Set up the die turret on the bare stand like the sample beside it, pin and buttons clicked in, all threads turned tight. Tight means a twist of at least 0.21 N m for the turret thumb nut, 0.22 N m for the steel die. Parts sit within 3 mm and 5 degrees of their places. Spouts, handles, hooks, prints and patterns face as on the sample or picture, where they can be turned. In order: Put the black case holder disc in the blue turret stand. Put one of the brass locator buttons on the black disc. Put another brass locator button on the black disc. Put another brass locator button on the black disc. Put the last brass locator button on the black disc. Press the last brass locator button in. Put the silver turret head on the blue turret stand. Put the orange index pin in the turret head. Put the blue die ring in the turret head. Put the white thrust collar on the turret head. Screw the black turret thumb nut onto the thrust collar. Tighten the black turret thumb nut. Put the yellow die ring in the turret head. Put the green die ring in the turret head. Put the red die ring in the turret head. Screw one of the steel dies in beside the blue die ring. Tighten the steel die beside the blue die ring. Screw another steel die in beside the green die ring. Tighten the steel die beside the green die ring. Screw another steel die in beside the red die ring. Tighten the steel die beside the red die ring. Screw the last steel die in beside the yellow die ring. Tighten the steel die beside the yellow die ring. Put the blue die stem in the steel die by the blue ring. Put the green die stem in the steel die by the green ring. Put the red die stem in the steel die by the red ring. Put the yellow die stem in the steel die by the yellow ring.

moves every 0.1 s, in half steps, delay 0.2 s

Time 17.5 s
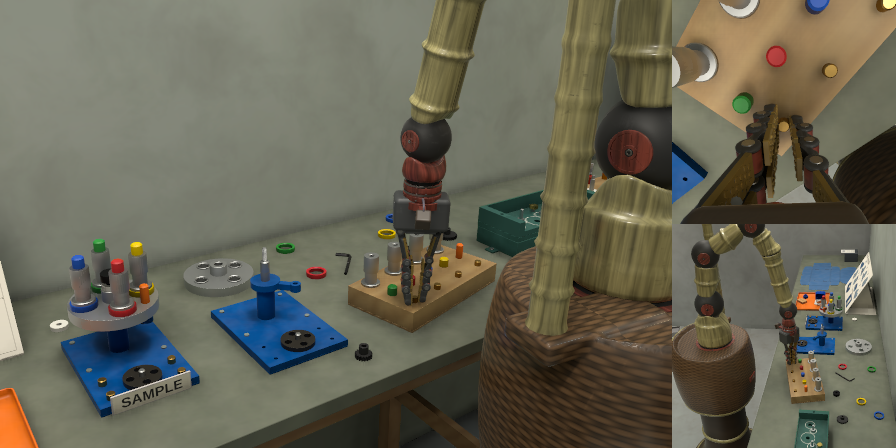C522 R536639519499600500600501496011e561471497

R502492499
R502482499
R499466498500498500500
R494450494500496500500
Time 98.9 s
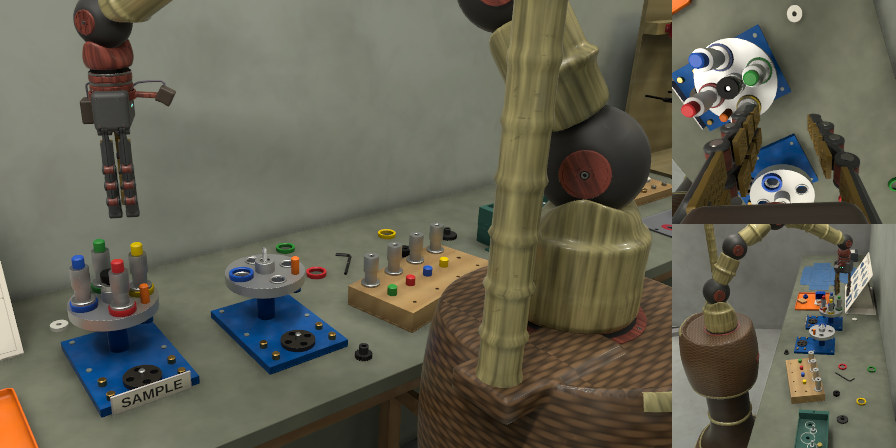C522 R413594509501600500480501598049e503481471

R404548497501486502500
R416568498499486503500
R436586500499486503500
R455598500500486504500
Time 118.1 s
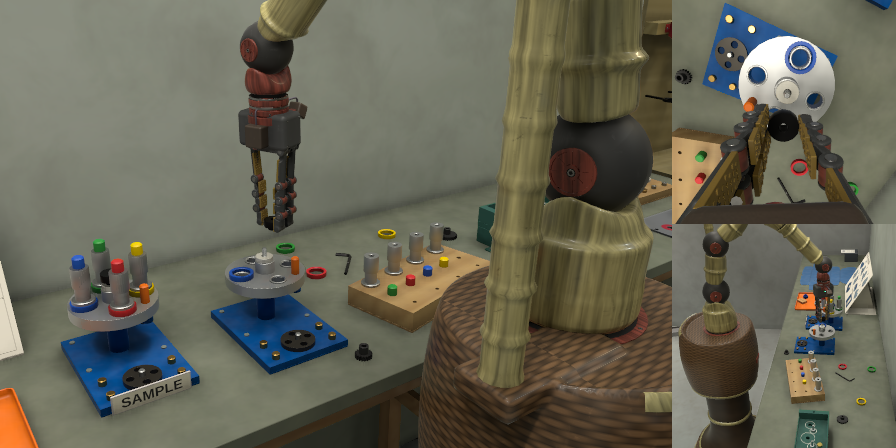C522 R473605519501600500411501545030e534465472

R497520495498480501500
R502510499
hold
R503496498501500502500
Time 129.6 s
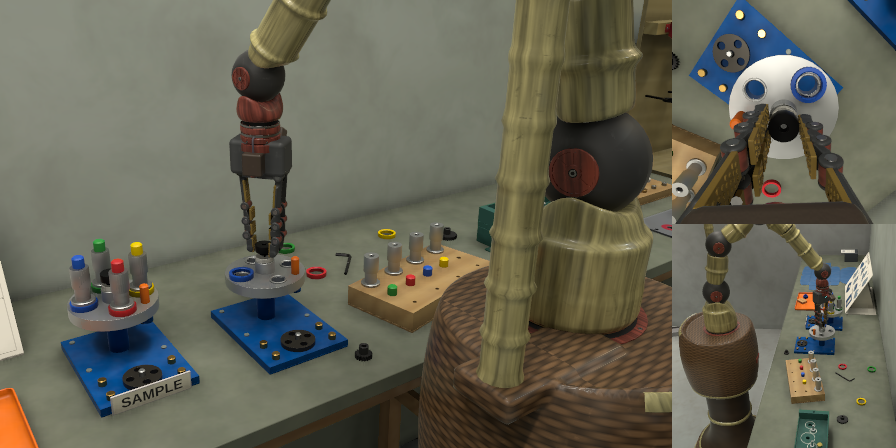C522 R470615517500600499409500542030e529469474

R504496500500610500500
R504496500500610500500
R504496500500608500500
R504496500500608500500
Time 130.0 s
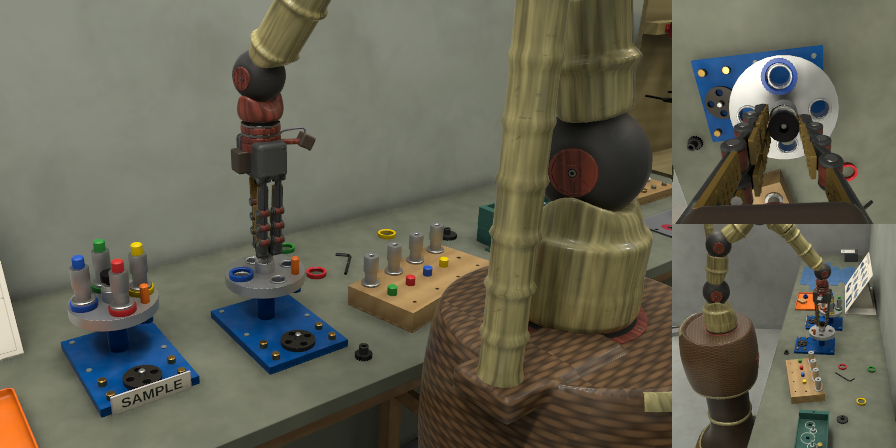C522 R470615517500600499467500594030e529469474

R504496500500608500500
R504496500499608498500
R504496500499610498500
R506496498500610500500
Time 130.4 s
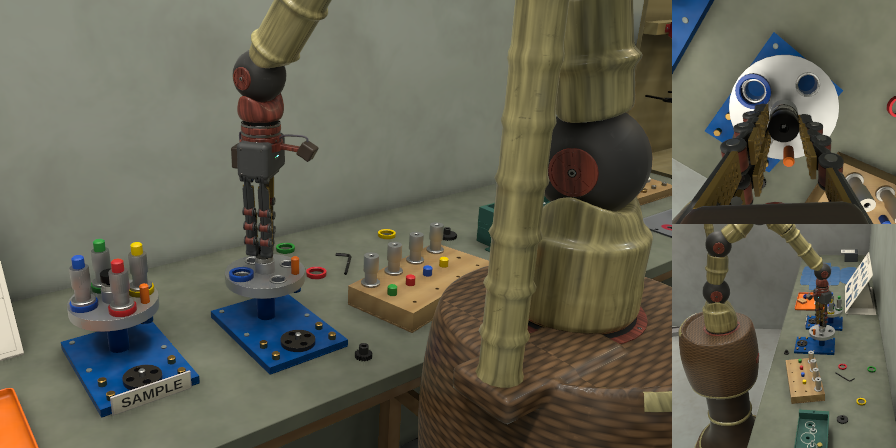C522 R470615517500600499543501590030e529469474

R505496497500608500500
R503496498500608500500
R503496498500608500500
R503496498500610500500
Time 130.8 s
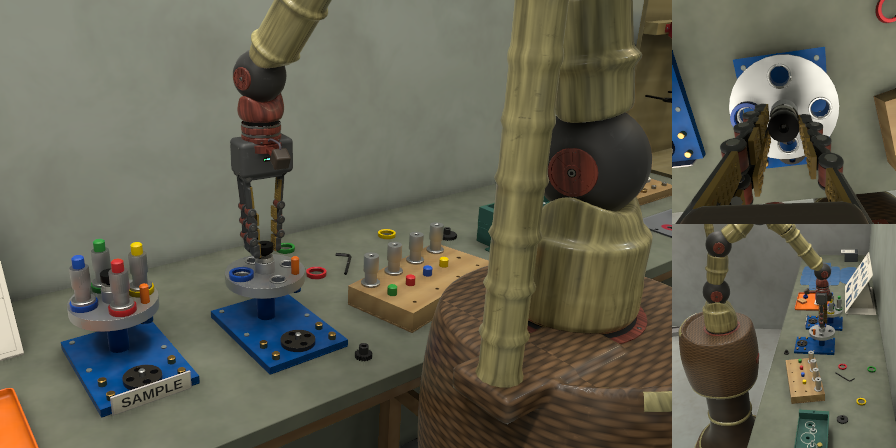C522 R470615517500600500595500532030e529469474

R503496498499610498500
R503496498499608498500
R503496498500608500500
R503496498500608500500
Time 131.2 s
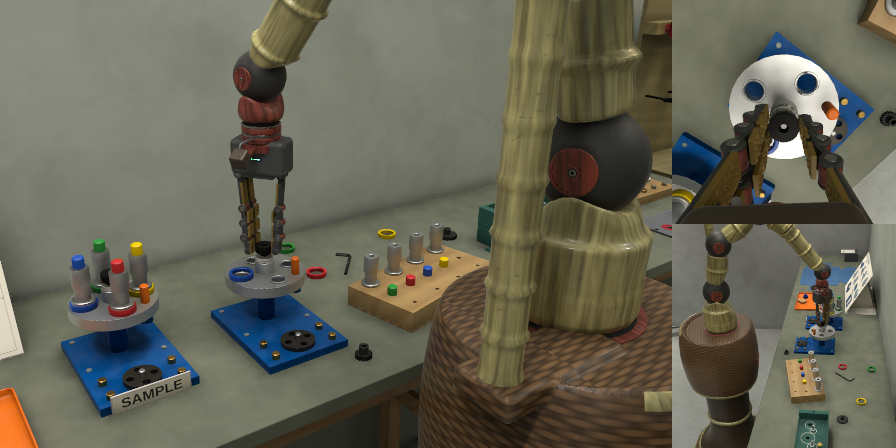C522 R470615517500600500593500463030e529469474

R502496499499610498500
R502496499499610498500
R502496499500608500500
R502496499500608500500
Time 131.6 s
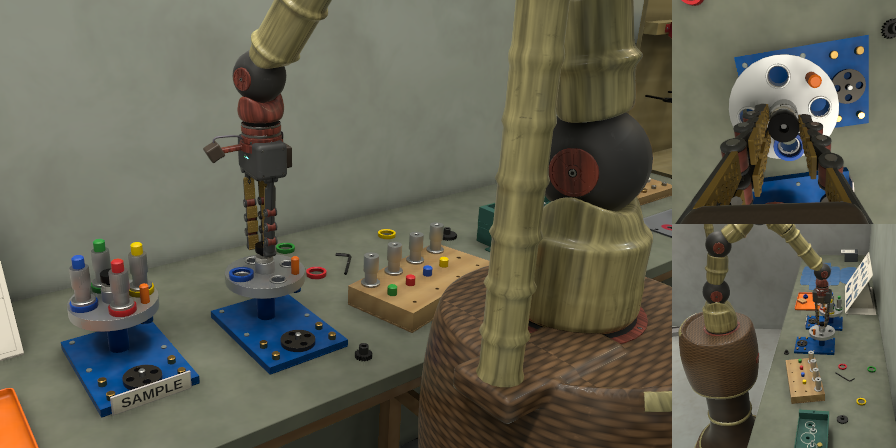C522 R470615517500600500529500404030e529469474

R502496499500608500500
R502496499500586500500
R502496499500544500500
hold
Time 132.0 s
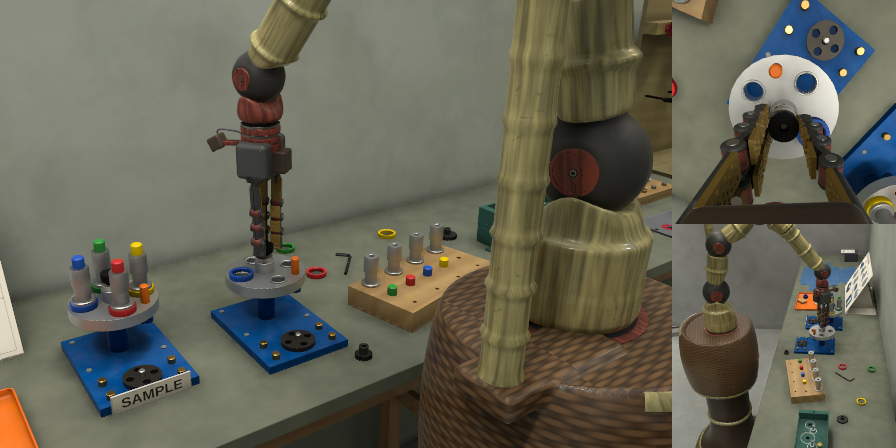C522 R470615516500600500458500409030e528469474

hold
R502496499500500500510
hold
hold
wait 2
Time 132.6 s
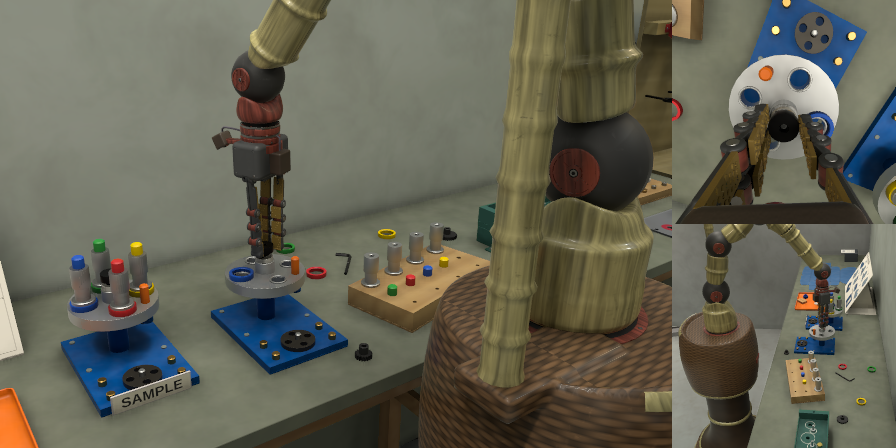C522 R470615516501600500453500412030e528469474

hold
R504496500498492501500
R504496500498456501500
R504496500500416500500
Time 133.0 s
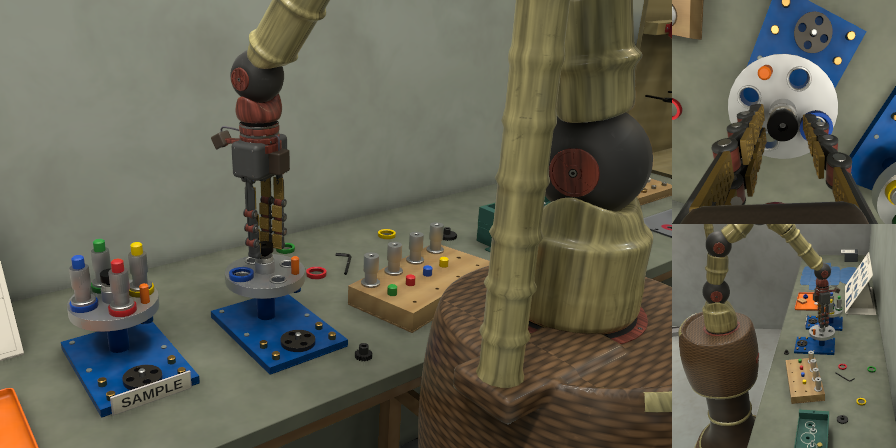C522 R470615516501600500453500412040e528469474

R503498501500394500500
R502498499500392500500
R503496498500392500500
R504496500500390500500
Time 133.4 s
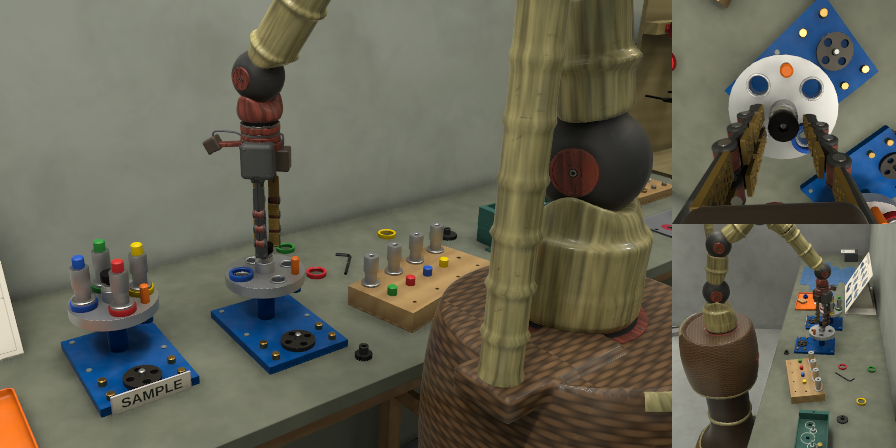C522 R470615516501600500502500400040e528469474

R504496500498390501500
R503496501498392501500
R503496501500392500500
R503498501500392500500
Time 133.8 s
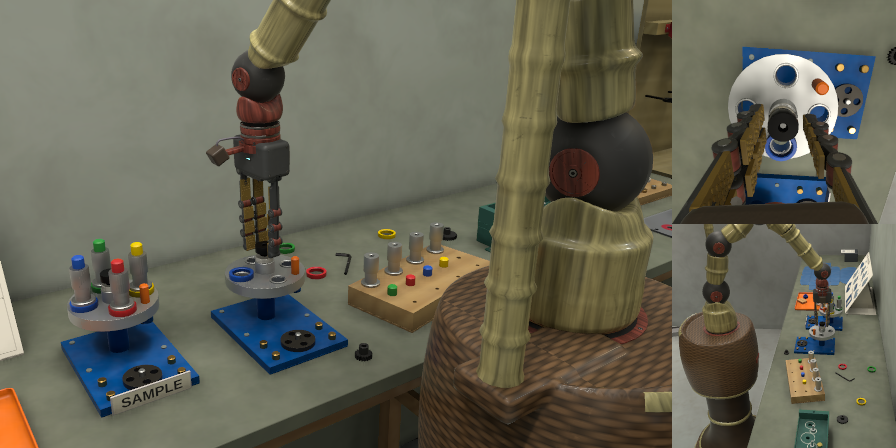C522 R470615516501600500573499432040e528469474

R503498498500392500500
R504496500498392501500
R503496501498390501500
R503496501500390500500
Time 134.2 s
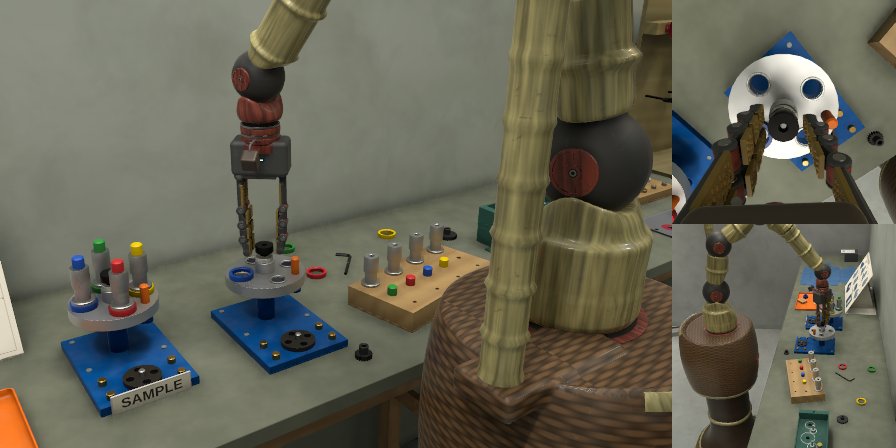C522 R470615517501600500600499504040e528469474

R502498499500392500500
R502496499500392500500
R503496501500392500500
R503496501500390500500
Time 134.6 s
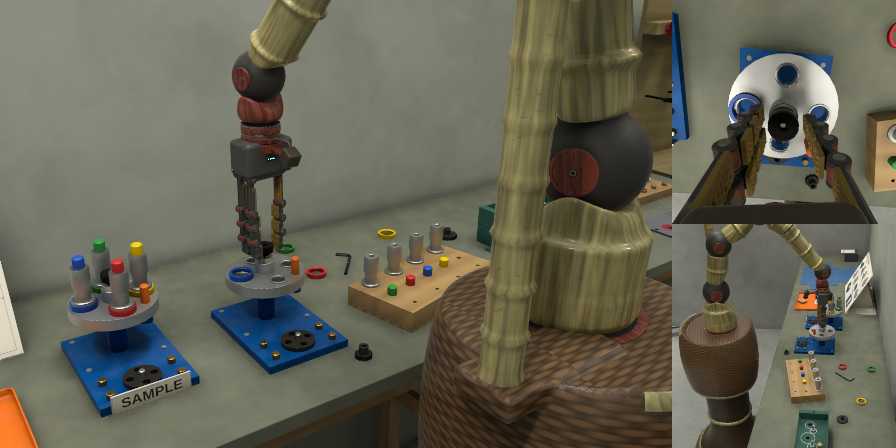C522 R470615517501600499559500581040e528469474

R503498501498390501500
R502496499498392501500
R502496499501392502500
R503496498501392502500
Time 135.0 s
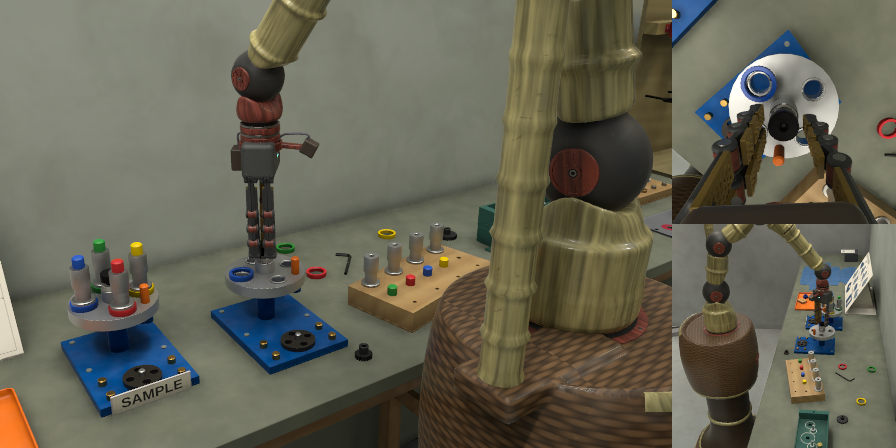C522 R470615517501600499483501599040e528469474

R503498498500392500500
R503496501500392500500
R503496501500390500500
R502496499500390500500
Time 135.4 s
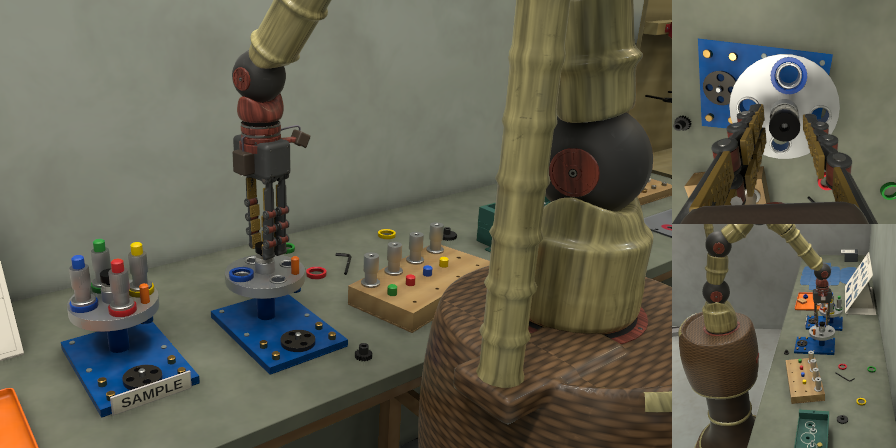C522 R470615517500600500418501557040e528469474

R503496498500392500500
R502496499500392500500
R502498499498392501500
R502498499498398501500
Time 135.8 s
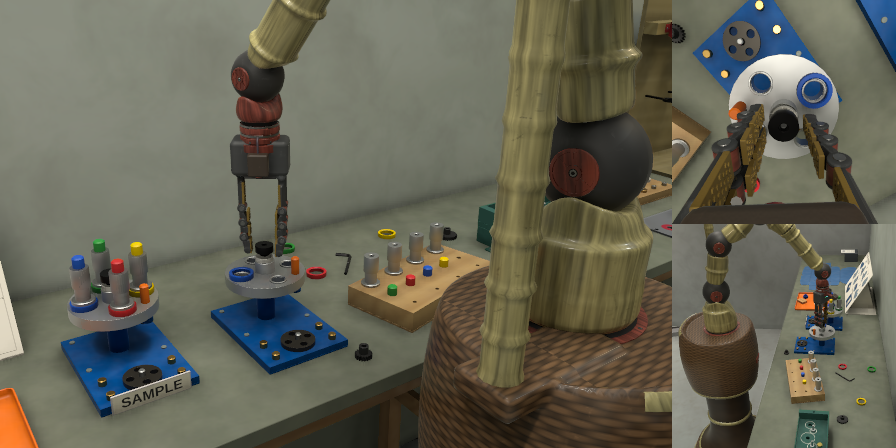C522 R470615517501600500402501481040e528469474

R504496500500436500500
R504496500500476500500
hold
hold
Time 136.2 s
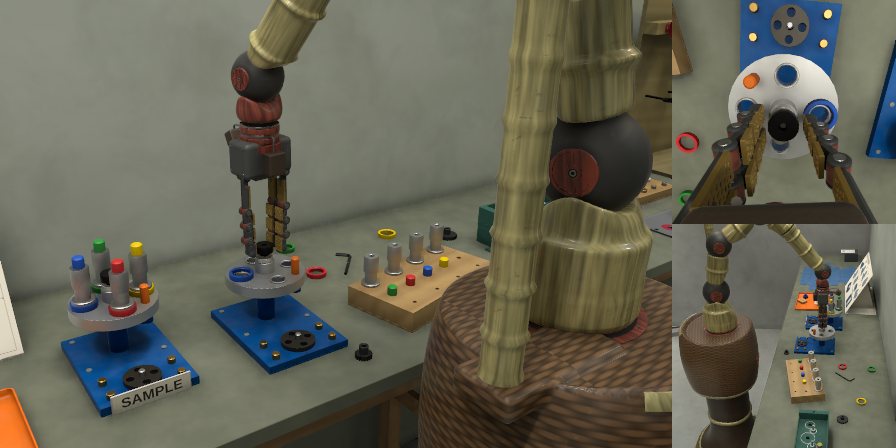C522 R470615517501600500428500431040e528469474

R502496499501500502460
hold
hold
hold
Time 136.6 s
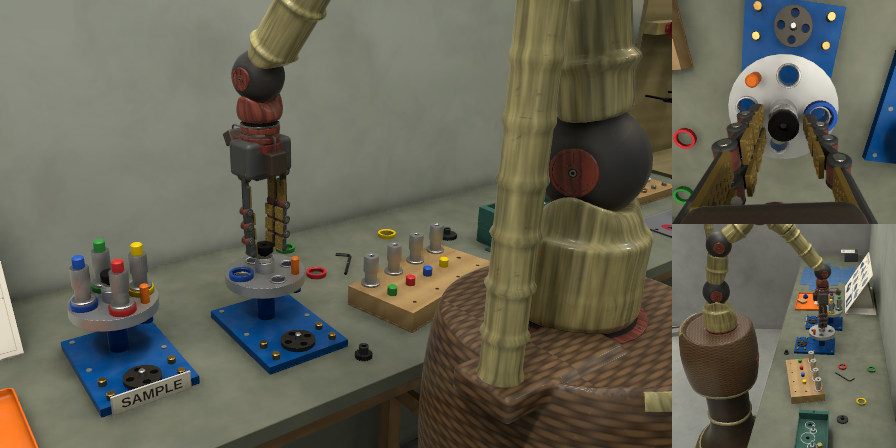C522 R470615516500600500429500429040e528469474

hold
hold
hold
hold
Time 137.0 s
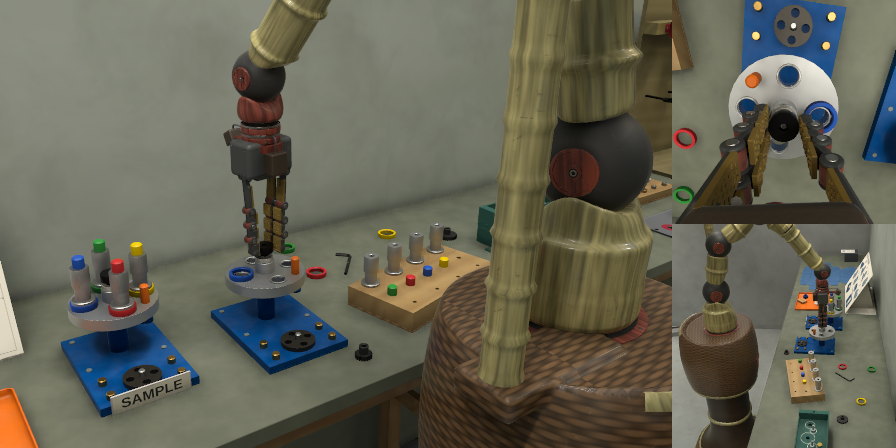C522 R470615516500600500429500430030e528469474

R503496501500508500500
R503498501500544500500
R503498501500584500500
R503498501500604500500
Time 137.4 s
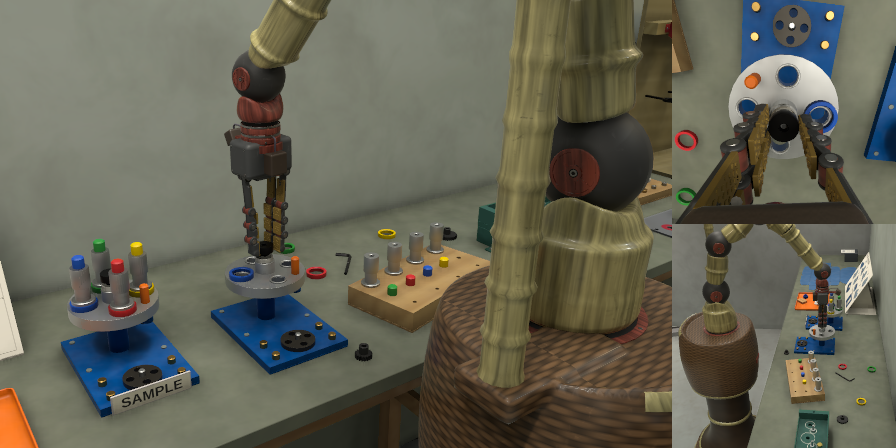C522 R470615516500600500421500439030e528469474

R503498501500608500500
R503498501500610500500
R503498501500610500500
R503498501500608500500
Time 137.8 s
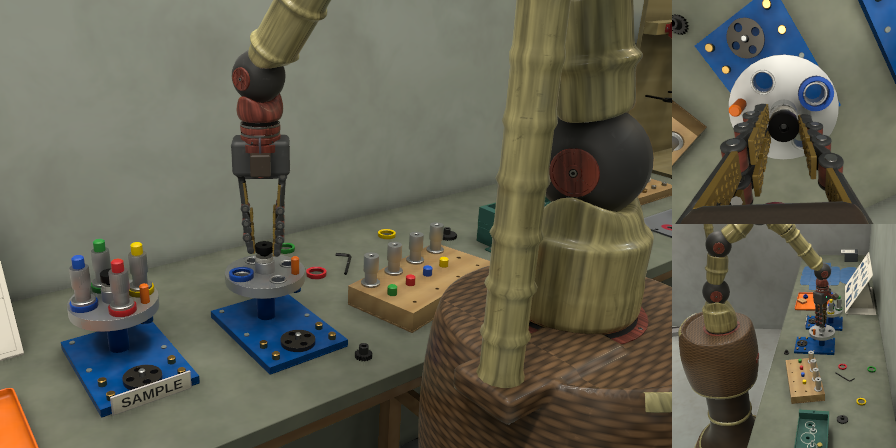C522 R470615517500600500401500513030e528469474

R504498500500608500500
R504498500500608500500
R504498500500610500500
R504498500500610500500
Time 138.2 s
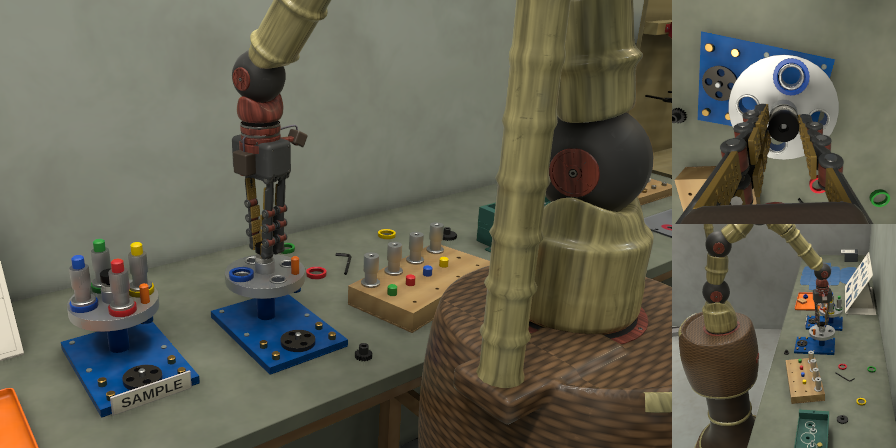C522 R470615517500600500432500573030e528469474

R504498500500608500500
R504498500500608500500
R504498500500610500500
R504498500500610500500
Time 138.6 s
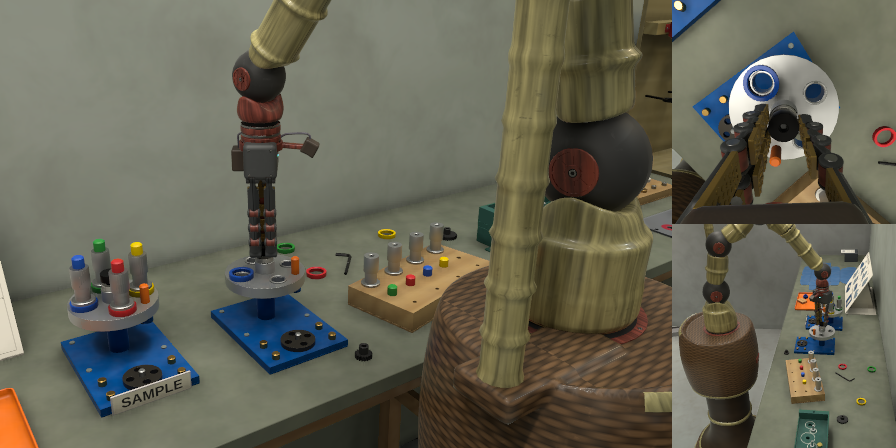C522 R470615517500600500515500599030e529469474

R504498500500608500500
R503498498500608500500
R503498498500608500500
R503498498500610500500
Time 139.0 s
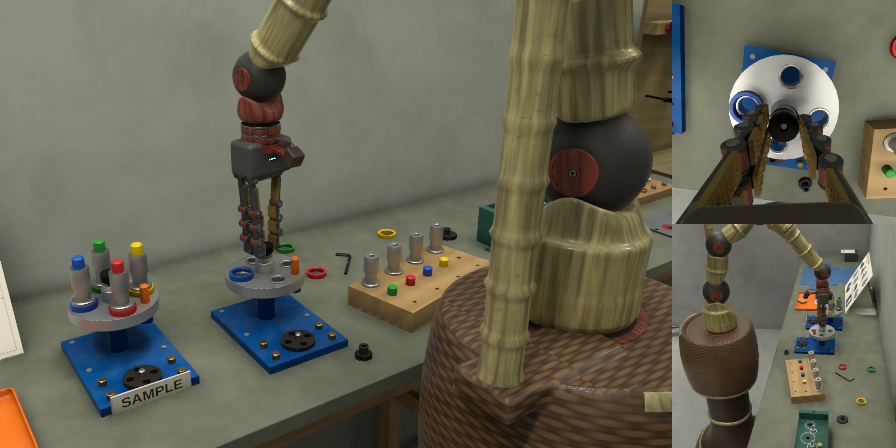C522 R470615517500600500581500559030e528469474

R503498498500610500500
R503498498500608500500
R503498498500608500500
R503498498500610500500
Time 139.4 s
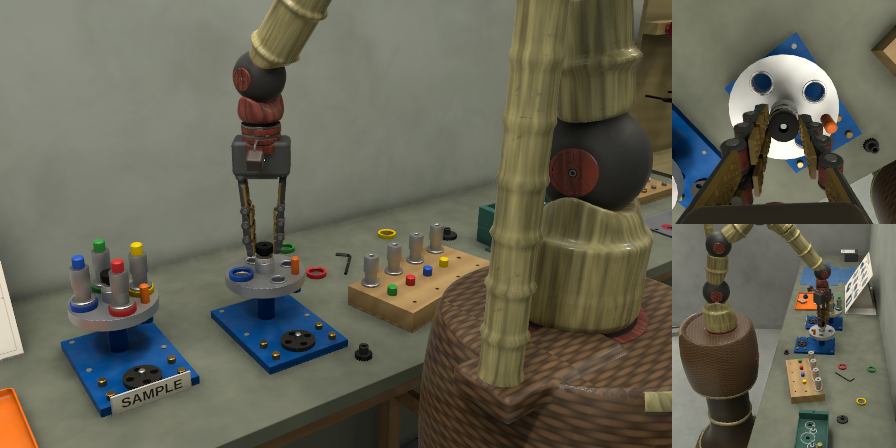C522 R470615517500600500599500483030e529469474

R503498498500610500500
R503498498500608500500
R502498499500608500500
R502498499500608500500
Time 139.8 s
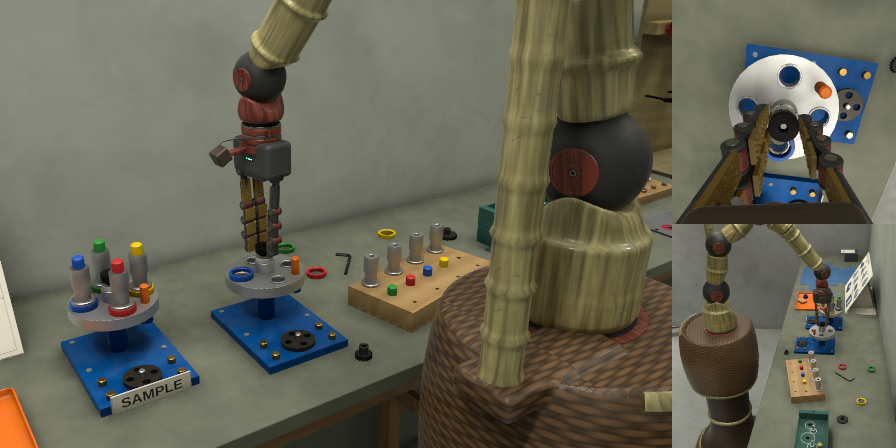C522 R470615517500600500557500418030e529469474

R502498499500610500500
R502498499500610500500
R502498499500602500500
R502498499500564500500
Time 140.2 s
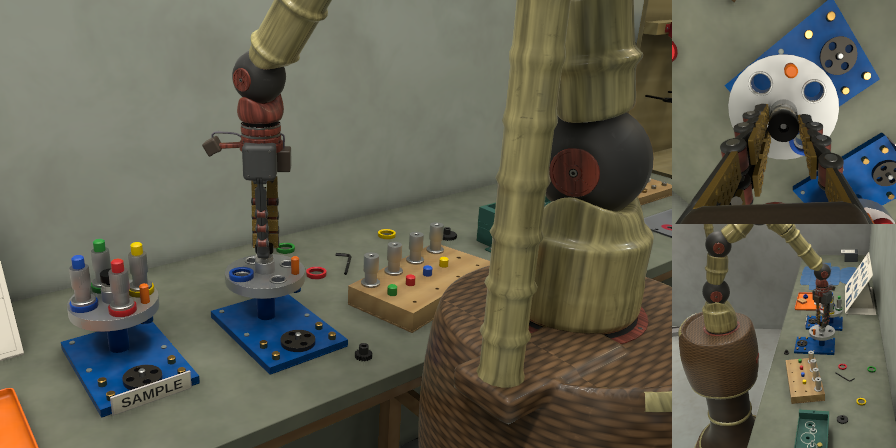C522 R470615516500600500480500402030e528469474

R502498499500524500500
hold
hold
R502498499500500500510
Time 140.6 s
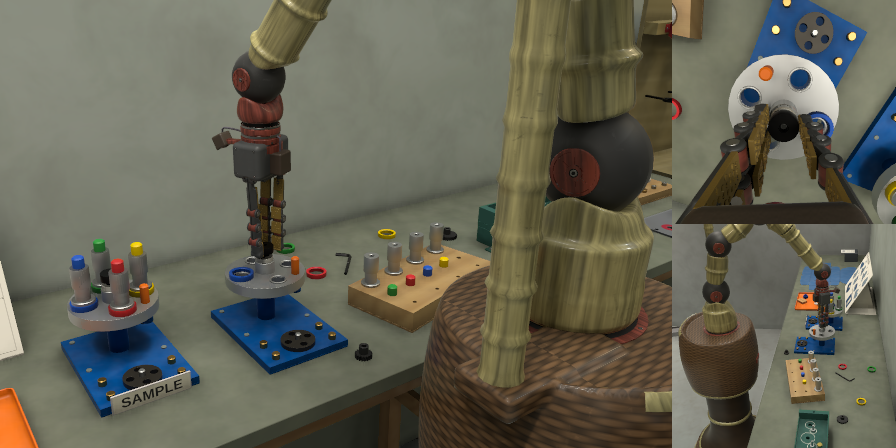C522 R470615516500600500453500412030e528469474

hold
hold
hold
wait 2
R504494500500492500500
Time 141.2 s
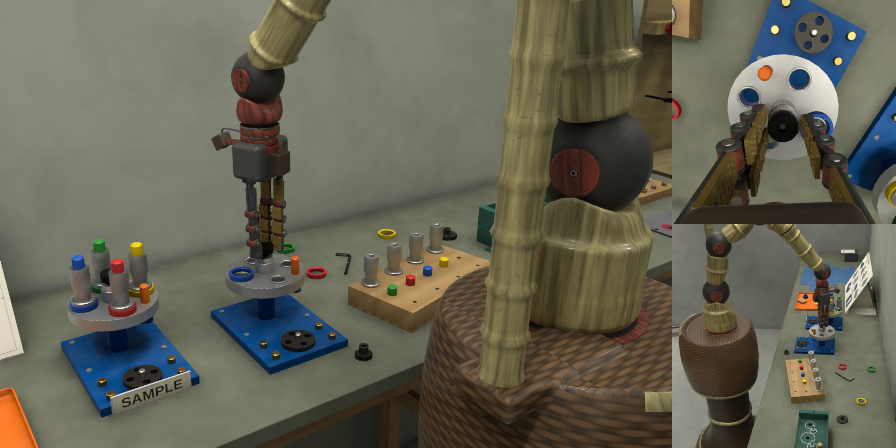C522 R470615516500600500453500412039e528469474

R504494500500456500500
R503496501500416500500
R503498501498396501500
R503498501498392501500
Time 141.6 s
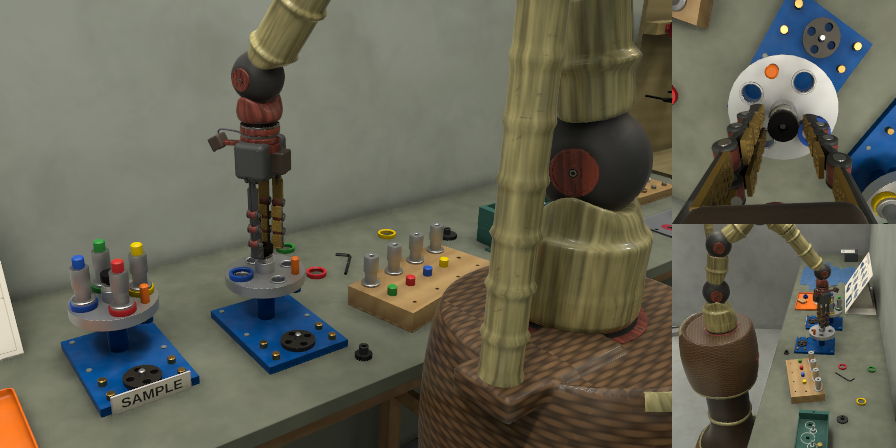C522 R470615516501600500482500402040e528469474

R504496500500390500500
R503496498500390500500
R503496498500392500500
R503496501498392501500
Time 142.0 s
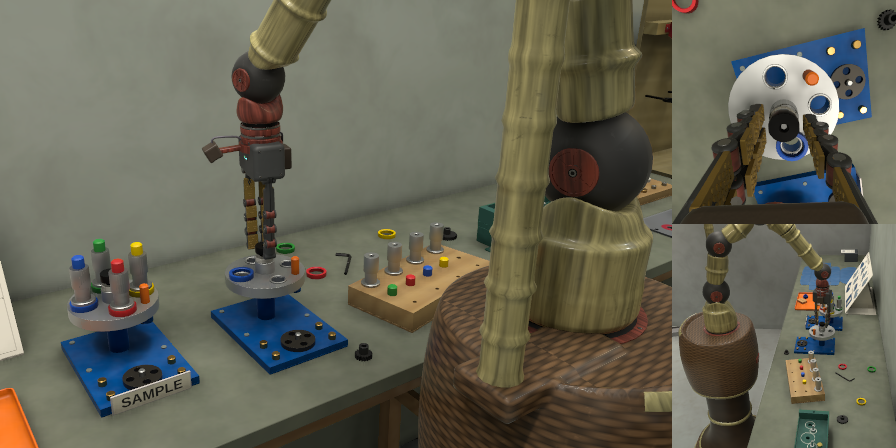C522 R470615516501600500558499419040e528469474

R503496501498392501500
R503496501500392500500
R504498500500390500500
R503498498500390500500
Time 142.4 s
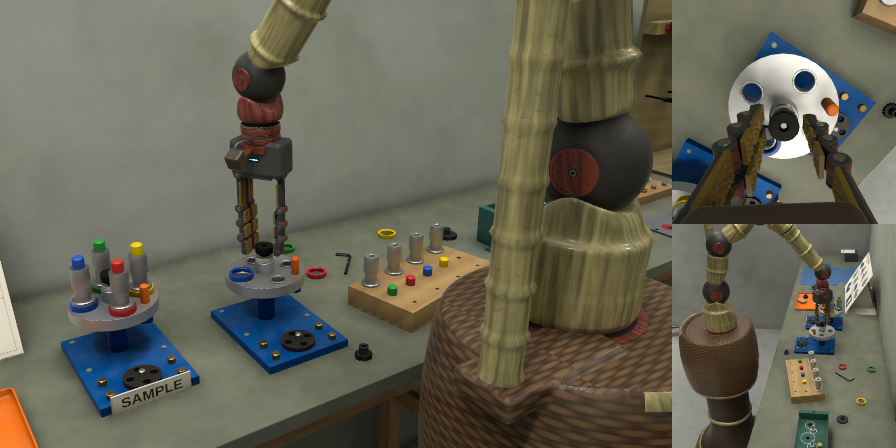C522 R470615517500600499599499484040e528469474

R504496500500392500500
R503496501500392500500
R503496501498392501500
R503496501498392501500
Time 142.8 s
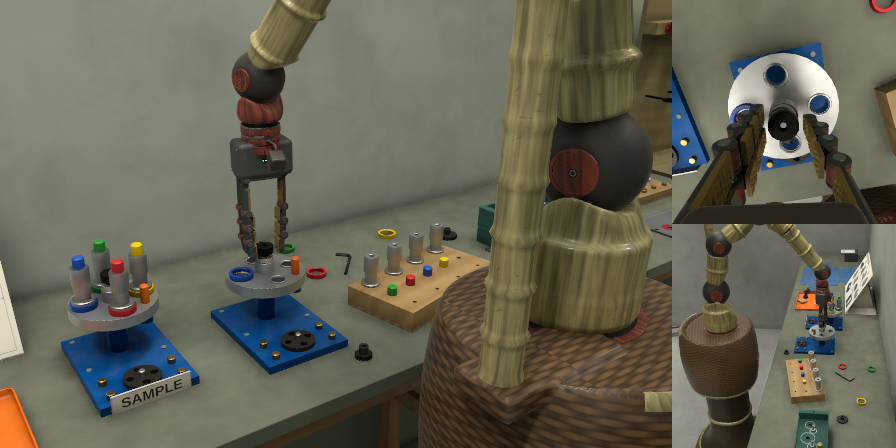C522 R471615516501600500586500552040e528469474

R503496501500392500500
R502498499500390500500
R502498499500390500500
R502496499500392500500
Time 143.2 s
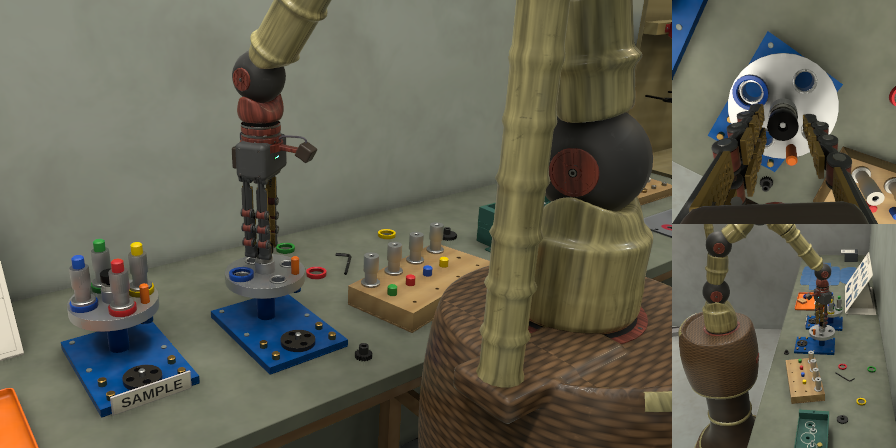C522 R470615517501600499513501599040e528469474

R502496499500392500500
R502496499498392501500
R503498501498392501500
R503496501501392502500
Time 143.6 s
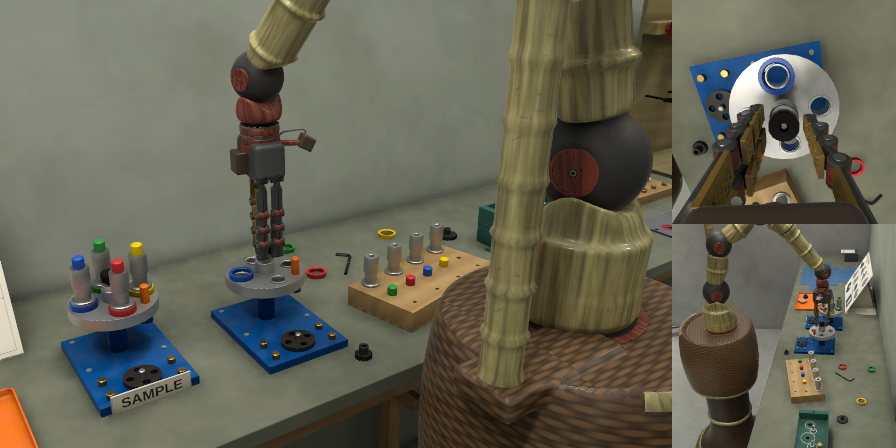C522 R470615517501600500446501584040e528469474

R503496498501392502500
R503496498500390500500
R502498499500390500500
R502498499500392500500
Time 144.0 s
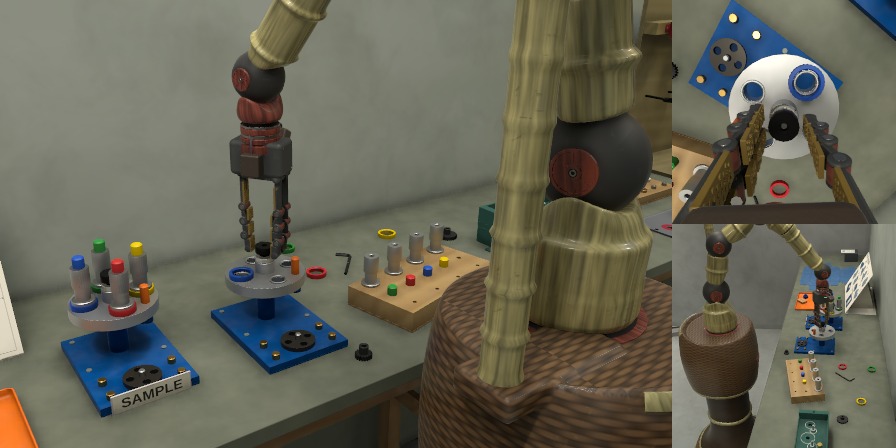C522 R470615517500600500402500521040e528469474

R504496500500392500500
R504496500498398501500
R503496501498436501500
R502496499500476500500
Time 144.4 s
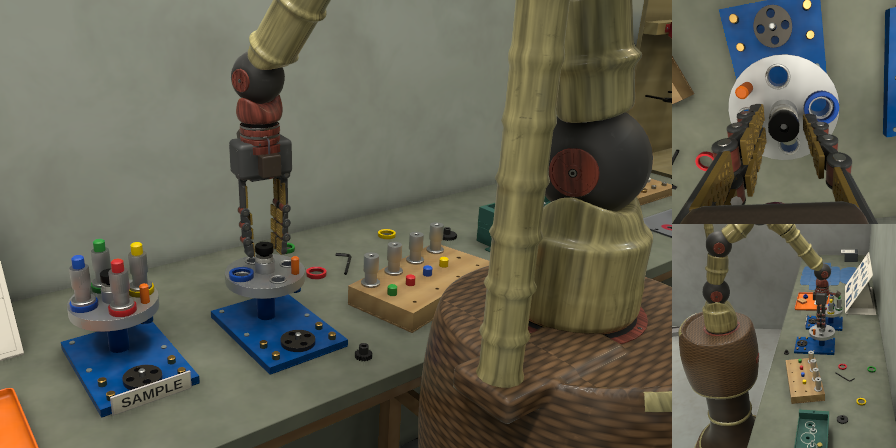C522 R470615517501600500417500445040e528469474

hold
hold
hold
hold
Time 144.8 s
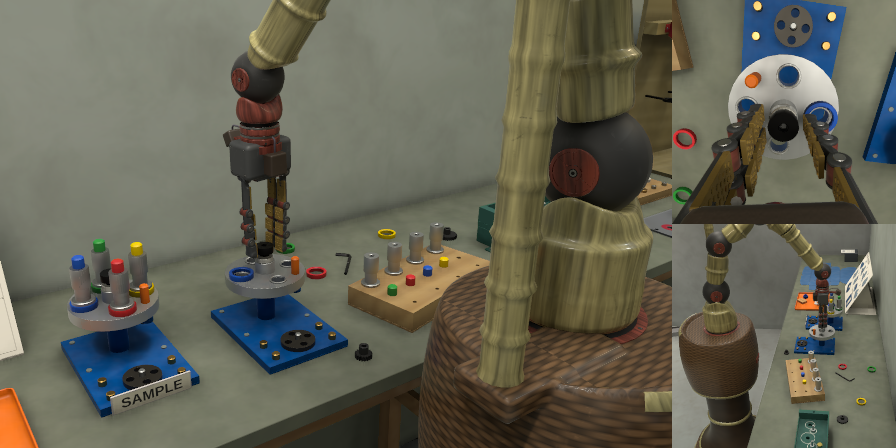C522 R470615516501600500429500430040e528469474

R503496501500500500460
hold
hold
hold
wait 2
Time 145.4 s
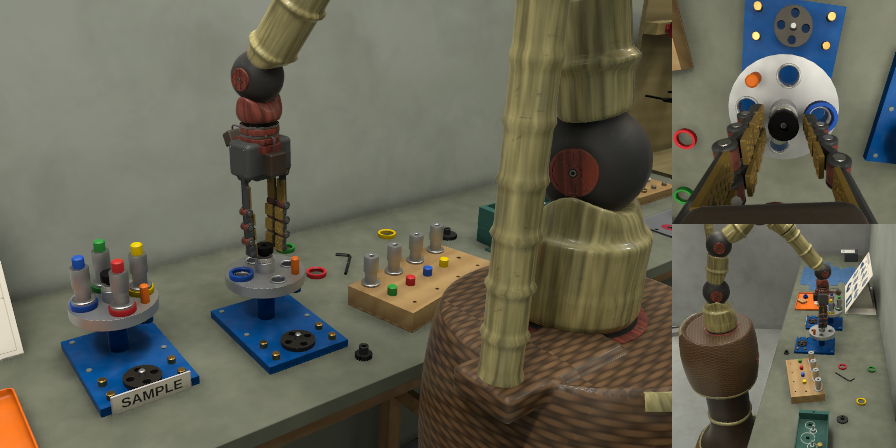C522 R470615517501600500429500430035e528469474

hold
hold
hold
hold
